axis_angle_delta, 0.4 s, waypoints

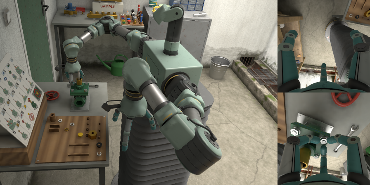R 424 -418 118, 0 0 -100, -33 -95 0, 21, tips 0 -19 132, 16 9 133, -16 9 133. L 278 298 366, 0 0 -100, 50 -87 0, 142, tips 0 82 147, 71 -41 147, -71 -41 147. Base. Camera 487 890 967, -29 -77 -57, -95 29 9

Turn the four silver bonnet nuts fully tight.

right position: 0.0 0.0 -0.8; rotation: 0.02 -0.02 -1.00 13.5; gripper: 2.1; thumb: 0.0 0.0 0.0; index: 0.0 0.0 0.0; middle: 0.0 0.0 0.0
left position: 0.0 0.0 0.0; rotation: -0.99 -0.13 0.06 0.1
base: 0.0 0.0 0.0
